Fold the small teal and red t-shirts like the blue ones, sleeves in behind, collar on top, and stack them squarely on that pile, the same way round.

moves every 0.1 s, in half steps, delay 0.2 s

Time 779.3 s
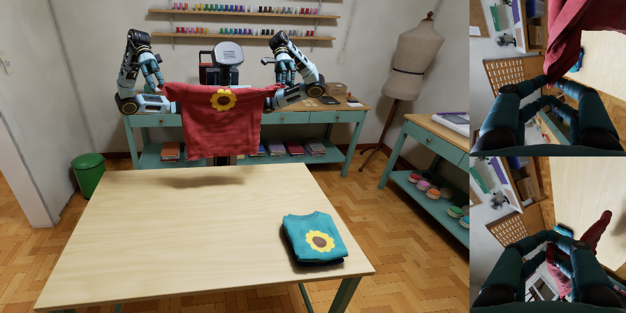C532 R433571486542561433506571570000t519496631i519505632m481508630r481492630e381606536 L557570503511559420493581558000t519509628i519494628m481495628r481505628e606587566

R529500513 L527498513 B503487499
R531500514 L531500514 B503487499
R533498517 L533498517 B503486500
R535498515 L534500517 B503485500
R535498515 L537498516 B503485500
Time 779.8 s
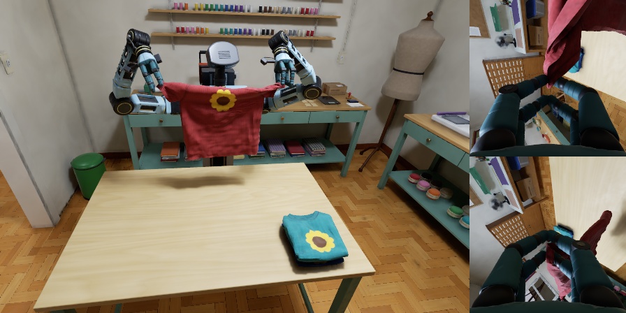C532 R433571486542561433506572570000t519496631i519505632m481508630r481492630e377605532 L557569503510559420493581559000t519509628i519494628m481495628r481505628e603590566

R533498517 L535498515 B504485500
R536498518 L537498516 B504484500
R539500516 L539500516 B504483500
R539500516 L538500518 B503483500
R538500518 L538500518e514516528 B504483500
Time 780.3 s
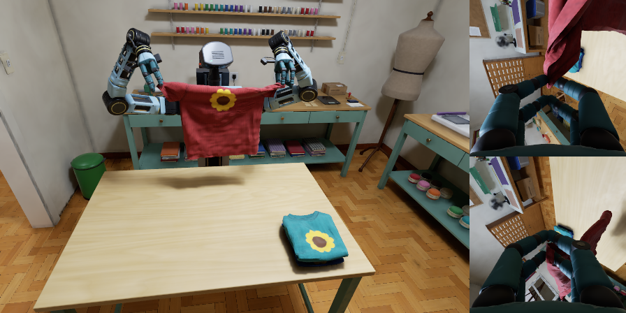C532 R433571486542561433506572570000t519496631i519505632m481508630r481492630e372603527 L557569503510559420493581558000t519509628i519494628m481495628r481505628e598593567

R540498519 L540498519 B504483499
R540498519 L541498517 B504483499
R541500517 L541498517 B504483500
R540500519 L540498519 B504482500
R540500519 L540500519 B504482500
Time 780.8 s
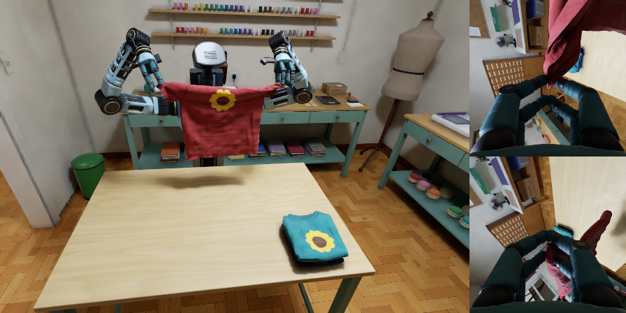C532 R433571486542561433506572570000t519496631i519505632m481508630r481492630e367600521 L556569502510559420493581559000t519509628i519494628m481495628r481505628e592597569

R538498518 L541500517 B504482500
R538498518 L540500519 B504483500
R541498517e521480494 L541498517 B504483500
R541500517 L540498519 B504483500
R538498518 L538498518 B504483500
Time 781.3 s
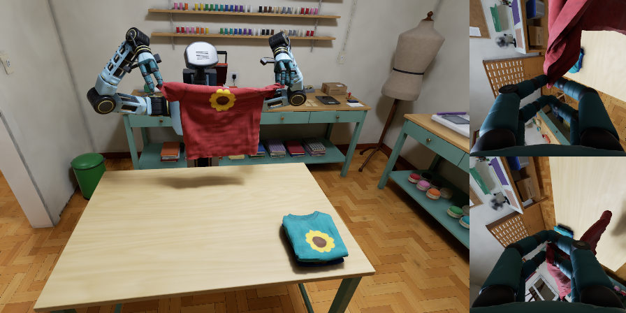C532 R432571486542562433506571570000t519496631i519505632m481508630r481492630e363597515 L556570503510559420493581559000t519509628i519494628m481495628r481505628e586601570

R536500518 L536498518 B503483499
R534498517 L537498516 B503483499
R534498517 L537498516 B503484500
R533498515 L535498515 B504485500
R533500515 L533500515 B504486500
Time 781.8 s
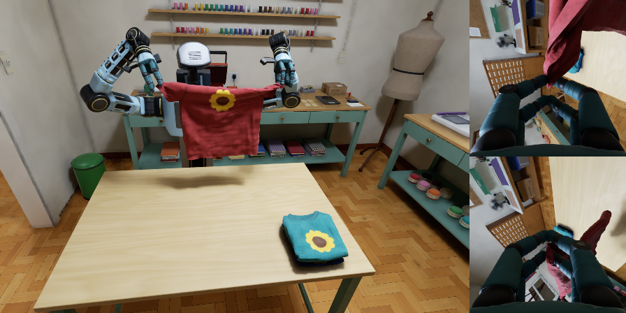C532 R432571486542561433506572570000t519496631i519505632m481508630r481492630e359593511 L556569503510559420493581559000t519509628i519494628m481495628r481505628e578604571

R533500515 L533500515 B503486500
R531500514 L529500513 B503486500
R529498515 L528498517 B503487500
R525498514 L525498514 B503488500
R524500512 L526498512 B502489500
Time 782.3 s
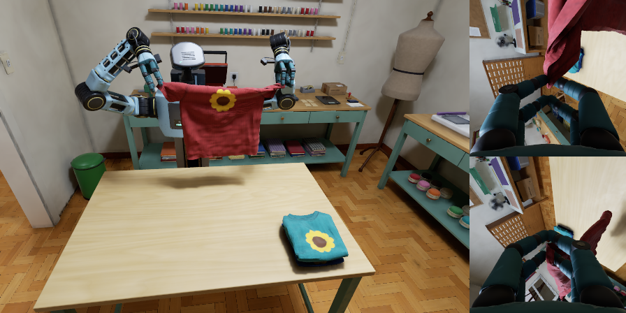C532 R433571486542562433506572570000t519496631i519505632m481508630r481492630e357590507 L556570503510559420493581559000t519509628i519494628m481495628r481505628e572606571

R524500512 L524500512 B502489500
R522500511 L522498511 B502490500
R520498510 L518498510 B502491500
R516498509 L516498509 B502492500
R516498509 L516498509 B502493500
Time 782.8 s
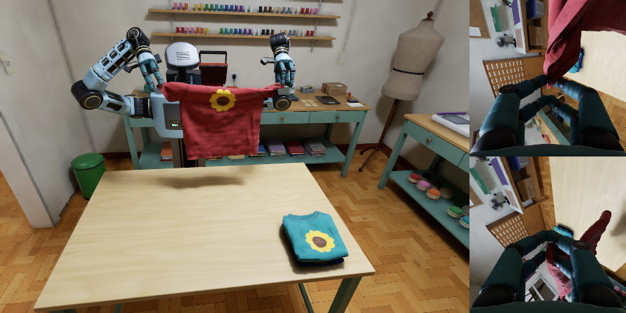C532 R432571486542561433506572570000t519496631i519505632m481508630r481492630e356588504 L556570503510559420493581559000t519509628i519494628m481495628r481505628e567608571

R512500508 L514498509 B502494500
R510500507 L510498507 B501495499
R508500507 L508498507 B501496500
R505498506 L505498506 B501497500
R503498505 L503498505 B500497500
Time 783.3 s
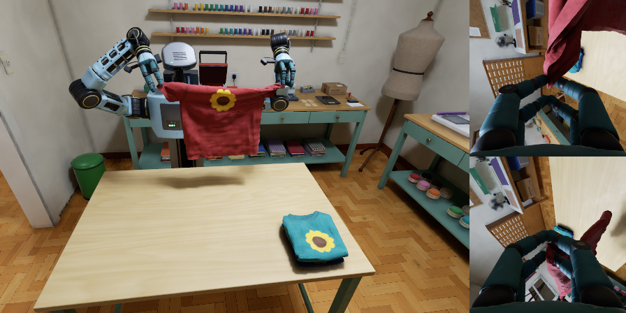C532 R433571486542562433506571570000t519496631i519505632m481508630r481492630e355586502 L557570502510559420493581559000t519509628i519494628m481495628r481505628e563608570

L501500503
hold
hold
hold
hold
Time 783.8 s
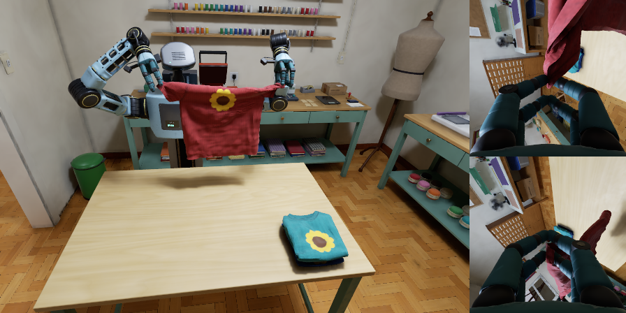C532 R433571486542561433506572570000t519496631i519505632m481508630r481492630e355586502 L557570503510559420493581559000t519509628i519494628m481495628r481505628e562609570

hold
hold
hold
hold
hold
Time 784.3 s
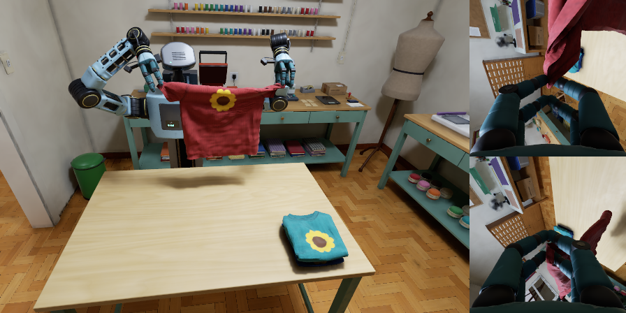C532 R433571486542561433506571570000t519496631i519505632m481508630r481492630e355586502 L557570503510559420493581559000t519509628i519494628m481495628r481505628e562609570

R494502506 L494502506
R486508510502500501500e482498509 L486506510502500501500
R476516517503500503500e467496517 L476516517504500501500
R464524527505500504500e452496527 L464524527506500502500
R453536536507500504500e437500535 L451534535508500500500
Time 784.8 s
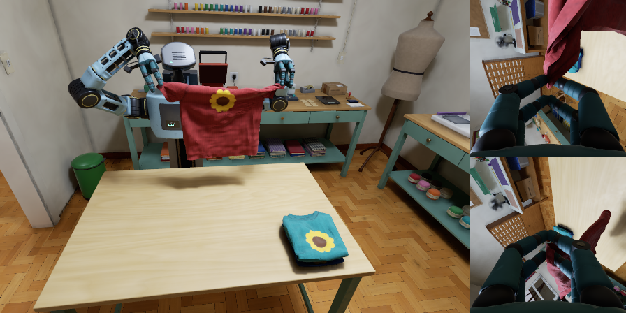C532 R432572487541562433506571570000t519496631i519505632m481508630r481492630e354586502 L556571503510559420493580559000t519509628i519494628m481495628r481505628e563609570

R443544541511500506500e428504542 L443544541510500501500
R436554543512500508500e427516538 L438552543512500502500
R434560542514498509500e436526530 L436560543514500502500
R437562539514498509500 L437562539514500502500
R441564534516500509500 L441564536516500503500
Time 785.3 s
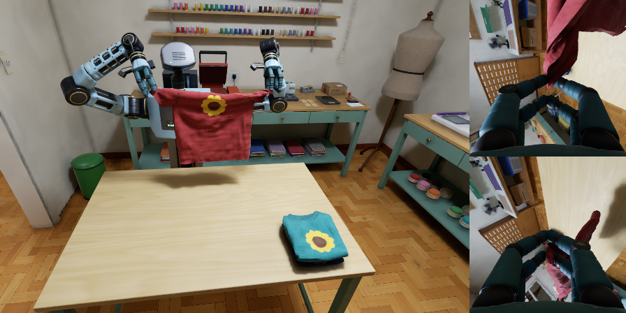C532 R422580494539567437504567574000t519496631i519505632m481508630r481492630e342586509 L546579511510564424492577563000t519509628i519494628m481495628r481505628e563612574

R447564529516500509500 L447564529516500503500
R452564525516500509500 L452566527516500503500
R460564521514500509500 L458564520514500502500
R466564514513500511500 L464564516513500504500
R472562508513500511500 L470564507515500505500
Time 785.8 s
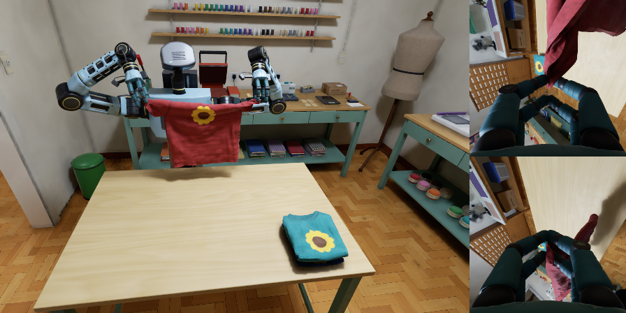C532 R410594501535575445500559580000t519496631i519505632m481508630r481492630e331594514 L534593517510571431491570571000t519509628i519494628m481495628r481505628e563617580

R477564501515498511500 L477566501518500503500
R483564495518500510500 L483564495520500504500
R487564489517500512500e485524508 L485564489520502502500
R490564486517500512500 L490564486520502504500
R493564481517500512500 L493564481520500504500
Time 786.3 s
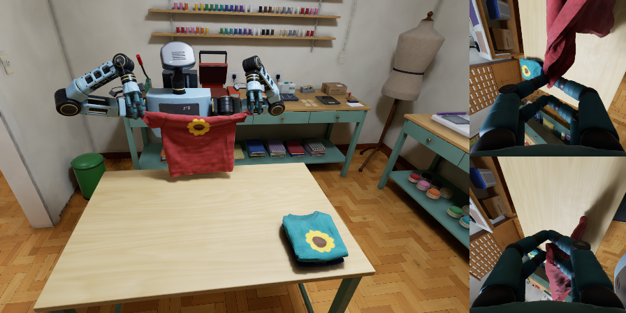C532 R405608502530583453495550586000t519496631i519505632m481508630r481492630e325602517 L529607518508579440489561578000t519509628i519494628m481495628r481505628e562620584

R497564476517500512500 L497564476520500504500
R502562467517500512500 L502564467520500502500
R506564456515500511500 L506564456520500502500
R507562445516500509500 L507562445518500502500
R508560435514500509500 L507560437518500503500
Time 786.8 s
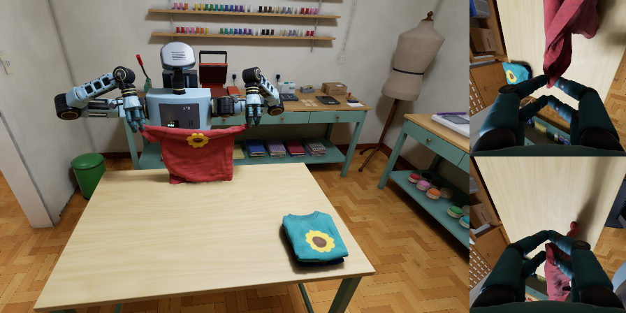C532 R405622496523591465492538592000t519496631i519505632m481508630r481493630e324606516 L528621513506587452488548587000t519509628i519494628m481495628r481505628e562621585

R508554433514500509500 L508554433516500503500
R509546438510500507500 L507546437512500502500
R507538445508500507500 L507538445510500501500
R504526461505500506500 L504526459506500500500
R501516475 L502516473
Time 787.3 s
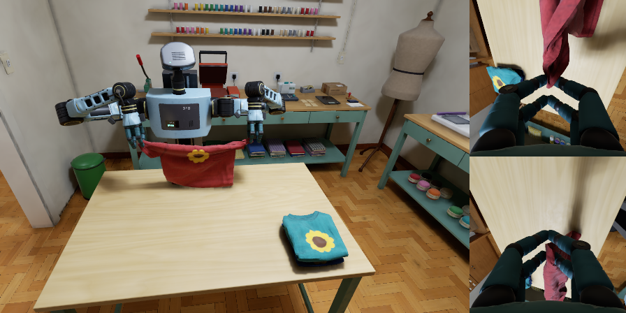C532 R406634483517595475489527596000t519496631i519505632m481508630r481493630e328612510 L530633500505593464488537592000t519509628i519494628m481495628r481505628e563619577

R502508488
R499502496500500500500 L499500497500500500500
hold
L499498502
hold
